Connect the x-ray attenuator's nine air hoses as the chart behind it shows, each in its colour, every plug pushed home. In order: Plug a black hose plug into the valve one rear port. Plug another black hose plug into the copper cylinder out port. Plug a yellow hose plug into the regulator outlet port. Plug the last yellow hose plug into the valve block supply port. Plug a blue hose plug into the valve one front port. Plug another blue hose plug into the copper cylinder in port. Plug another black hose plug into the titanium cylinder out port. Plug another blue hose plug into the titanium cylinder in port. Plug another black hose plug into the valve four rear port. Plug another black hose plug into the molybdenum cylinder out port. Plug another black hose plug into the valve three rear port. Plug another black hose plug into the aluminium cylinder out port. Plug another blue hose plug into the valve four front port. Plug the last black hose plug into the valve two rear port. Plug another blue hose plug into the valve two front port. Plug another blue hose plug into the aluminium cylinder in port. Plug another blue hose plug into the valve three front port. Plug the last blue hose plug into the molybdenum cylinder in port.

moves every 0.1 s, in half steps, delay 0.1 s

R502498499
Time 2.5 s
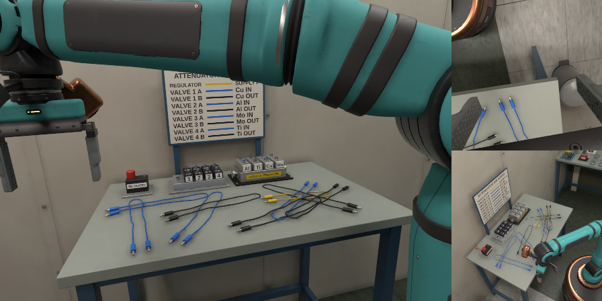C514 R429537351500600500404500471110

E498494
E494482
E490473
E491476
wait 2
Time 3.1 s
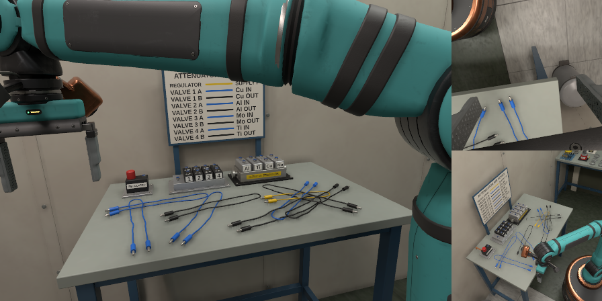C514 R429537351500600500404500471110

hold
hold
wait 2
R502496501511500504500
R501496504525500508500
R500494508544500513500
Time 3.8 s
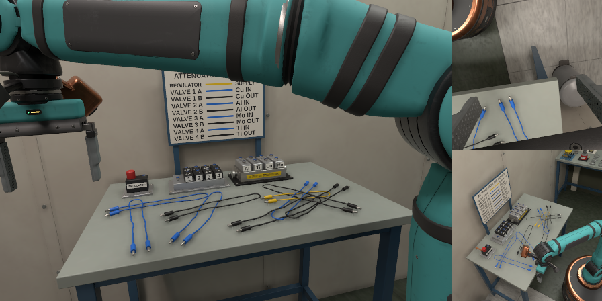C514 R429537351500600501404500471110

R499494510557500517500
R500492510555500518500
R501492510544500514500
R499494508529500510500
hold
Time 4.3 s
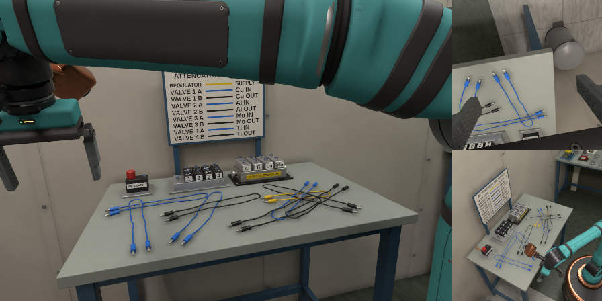C514 R429537353491595531404500471110

hold
hold
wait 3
R504498498
R506496498
hold
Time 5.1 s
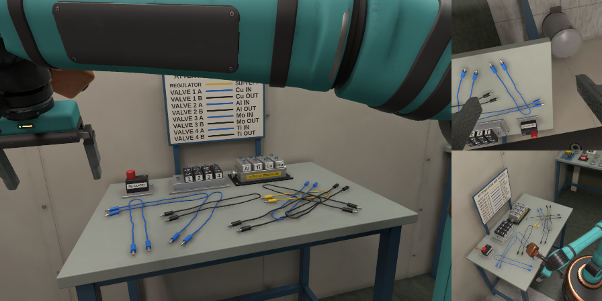C514 R428536354489592537404500471110

hold
R504496498
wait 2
E505506
E518527
E540558
E563593
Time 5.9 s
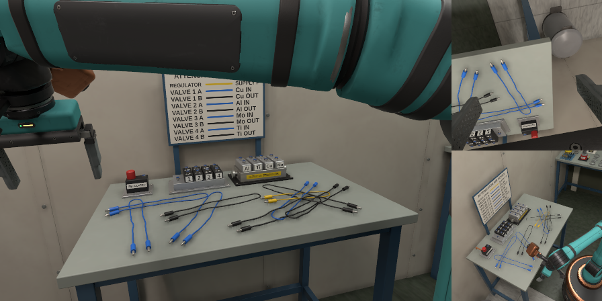C514 R429536354489592537404500471110

E583622
E595639
E597643
E590633
E574609
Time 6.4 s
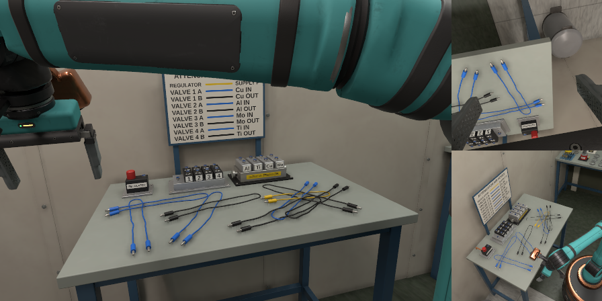C514 R429536354489592537404500471110

E550574
hold
hold
hold
hold
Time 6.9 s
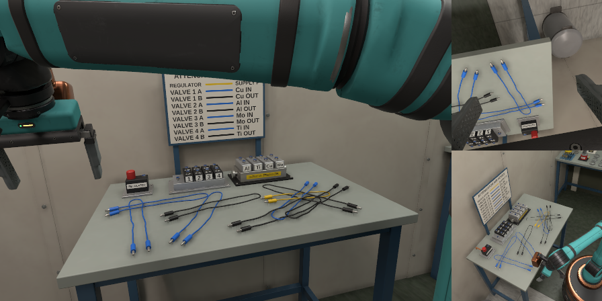C514 R429536354489592537404500471110

hold
hold
R504498501500500500460
R507504511500500500460
R510510528498502499460
R520524560494510498460
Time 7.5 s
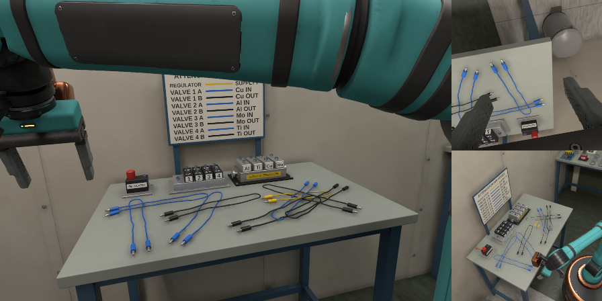C514 R429537355489592537404500471072

R527538592486520498460
R533552618474538497500
R536558633464556497500
R539560637453570498500
R539558636449578501500
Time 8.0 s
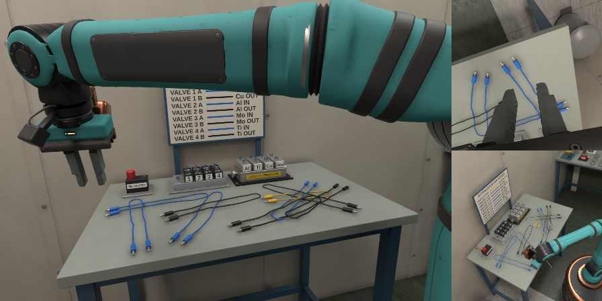C514 R434545374497597525400499492024

R540558635448580506500
R538558634449580512500
R537558634450580517500
R536560633451582523500
R536560632454582530500
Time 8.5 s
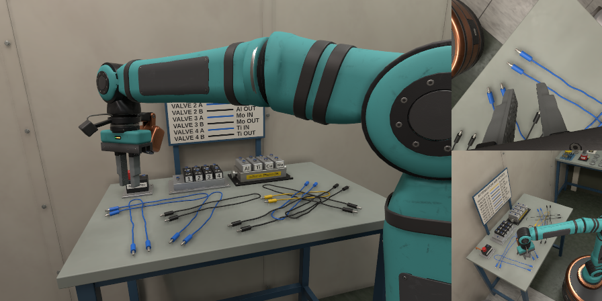C514 R440557400495599491410499544024

R535562634459582534500
R536562636466574534500
R535566635473566532500
R533562624480550525500
R530558606488534519500
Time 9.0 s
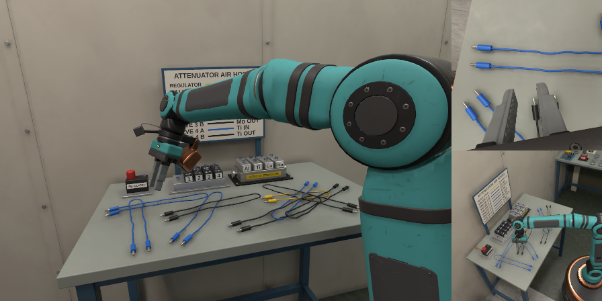C514 R446570426465591476442500582024

R523544577
R516532551
R509518528
hold
hold
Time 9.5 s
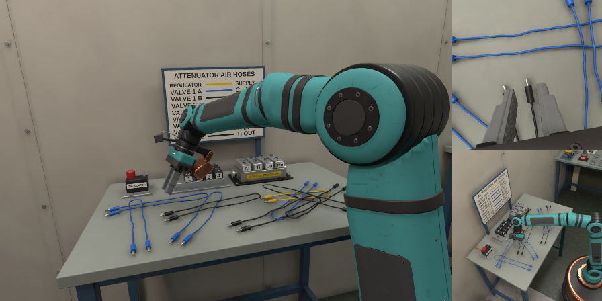C514 R450578439457587476452500588024

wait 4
R501496498
R499496497
hold
hold
hold
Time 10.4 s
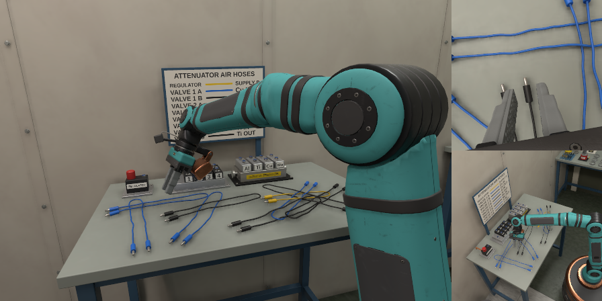C514 R450578439457587477452500588024

hold
R505510496499502502500
R505526491497502505500
R506552489492502514500
R506570489489500519500
R504578493490500518500
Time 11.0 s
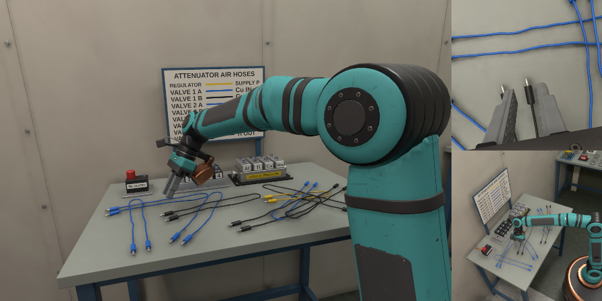C514 R450583438454585475452500588024

R505574496
R504556497
R504536497
hold
hold
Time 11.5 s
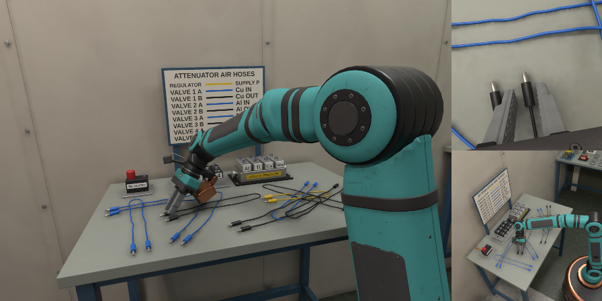C514 R450595438449581472452500588024

hold
R501498498500500500494
hold
hold
hold
R501498498499500502482
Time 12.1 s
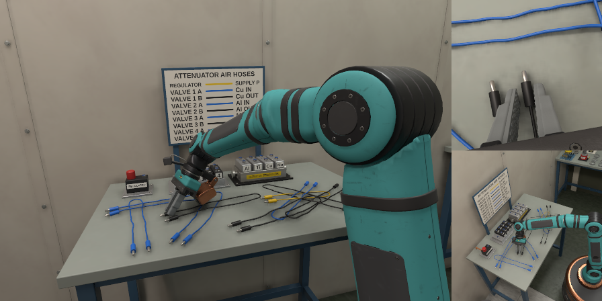C514 R450595438449581472452500588018

hold
hold
R503496499500500500500
hold
hold
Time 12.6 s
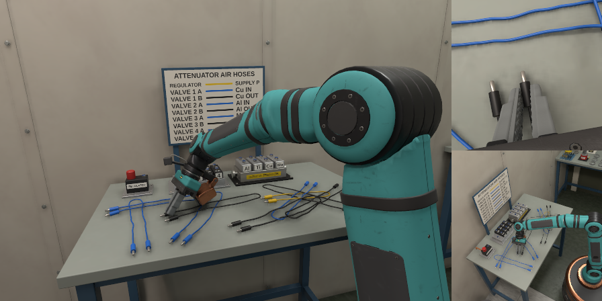C514 R450595438449581472452500588011

R501484498
R501466498
R502432501503496495500
R503402506508490489500
R506382522519476474500
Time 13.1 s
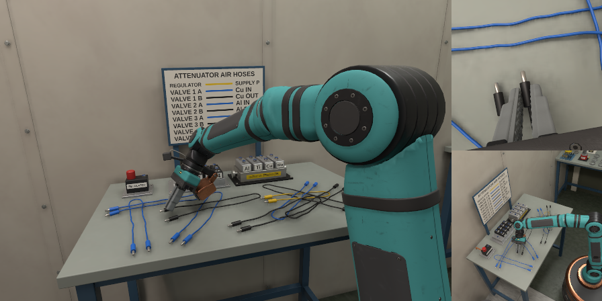C514 R450590438450582472452500588011

R511378538530464459500
R513396559540454449500
R517418574548448443500
R520438586553446445500
R519450592558446447500
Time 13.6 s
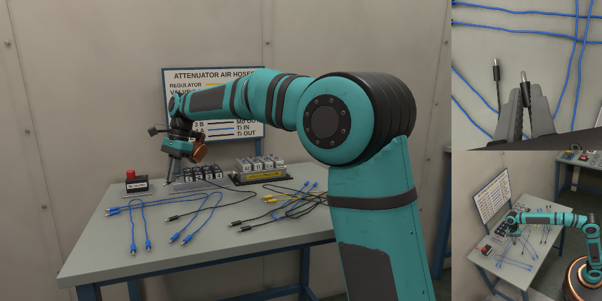C514 R452570447481597483431499572011

R519458598562446452500
R518464600567446455500
R515472603571446461500
R513476605573444467500
R508484606576444472500
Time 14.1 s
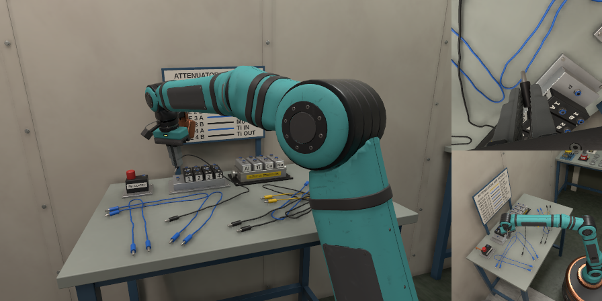C514 R456564466510597523410499543011

R505490609577444478500
R501496614579444483500
R499502620578444490500
R497510625566452494500
R496520623550462498500
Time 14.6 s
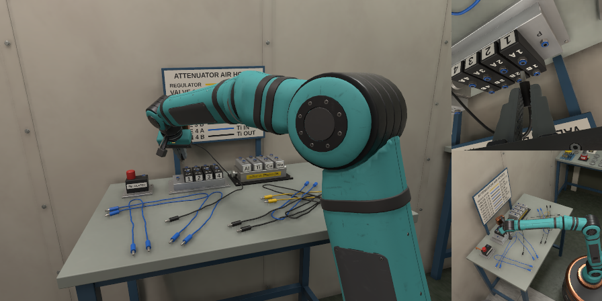C514 R456563488505572569400499508011

R493530608532476500500
R496536590
R498532562
R500526538
R503516520
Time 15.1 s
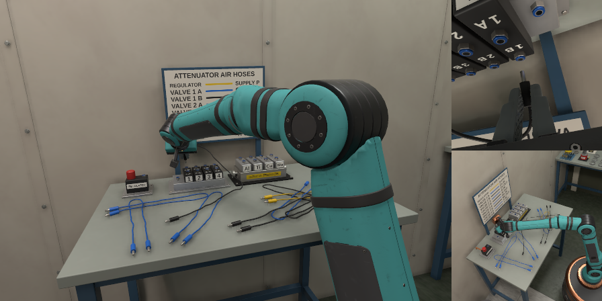C514 R455568507495559581400500494011

hold
R502502502
hold
hold
R502502500
R502506500
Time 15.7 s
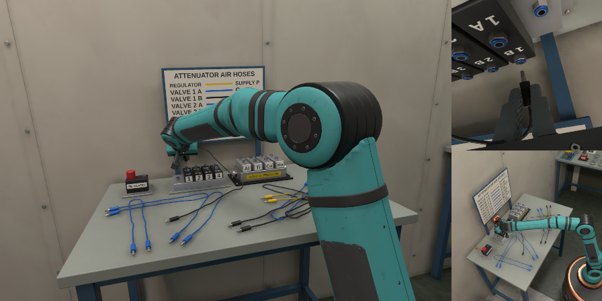C514 R455570508495559581400500494011

R502510500
R502510498
R502512498
R502514498
R502518498
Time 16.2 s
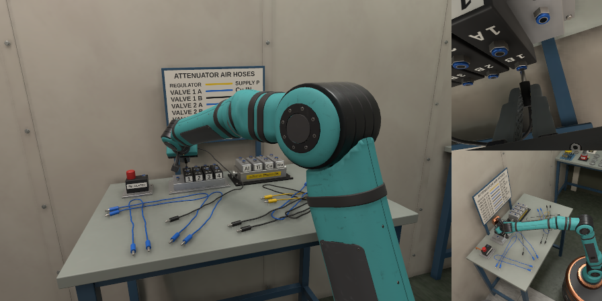C514 R455573508495559581400500494011

R502524498
R502530498
R502536498
hold
hold
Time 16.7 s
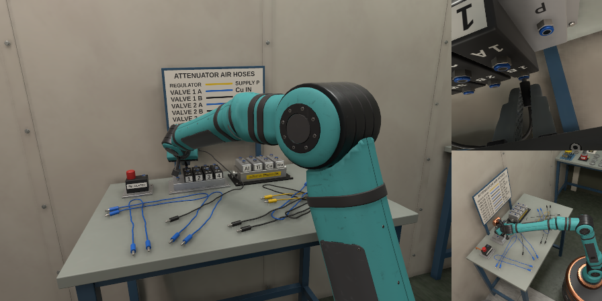C514 R455576508495557582400499494011

R500506500
R500494500
R500492500
hold
hold
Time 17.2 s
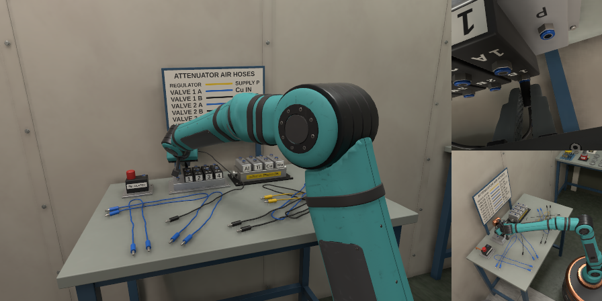C514 R455576508496559581400500495011

hold
R502496498500500500500
hold
hold
hold
R502496498500500500513
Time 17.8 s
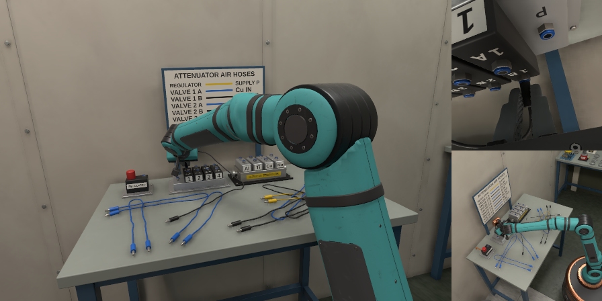C514 R455576508496559580400500495011

hold
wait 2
R502496498
R503488488502500502500
R503474476
R505452446500500502500
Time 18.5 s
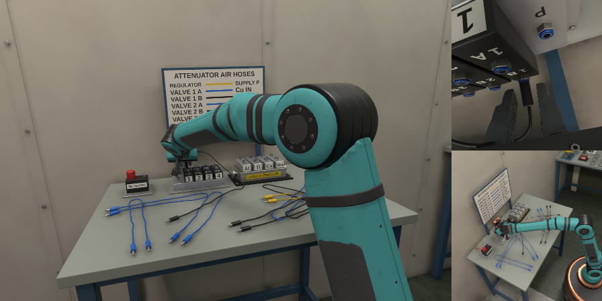C514 R455576508496559581400500495024

R506432416496502500500
R510426388480516501500
R510428372458532502500
R509448370438546506500
R507466376426554509500
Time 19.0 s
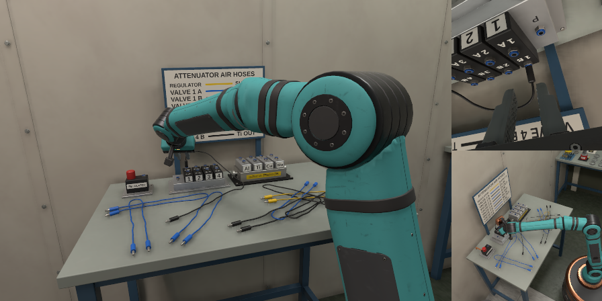C514 R456564491502567574400499504024

R505482381421558514500
R505490384420560520500
R504496386420560529500
R506500387422562533500
R504506390425562540500
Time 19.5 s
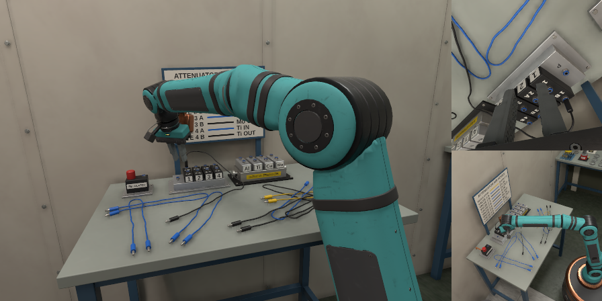C514 R457561469511595529409498542024

R504510390429562546500
R503518389435560550500
R504522389441558555500
R503530393450552549500
R504536395463542542500
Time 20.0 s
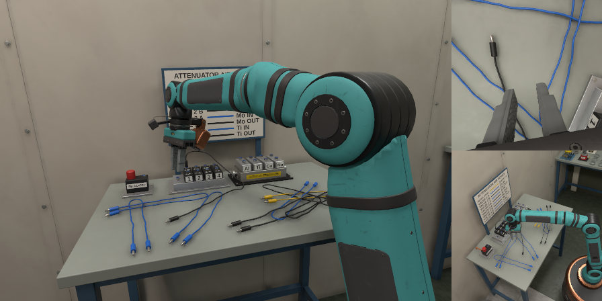C514 R457565448484598487433499574024

R504538414477528528500
R504532438488516516500
R503522463
hold
hold
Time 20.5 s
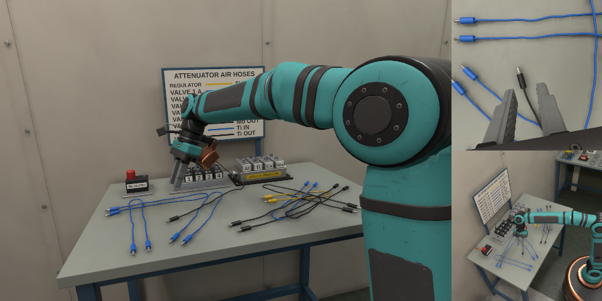C514 R458571434466592479446500584024

hold
hold
R499514487497498505500
R495534478494496510500
R495568471485492519500
R494594472480488527500
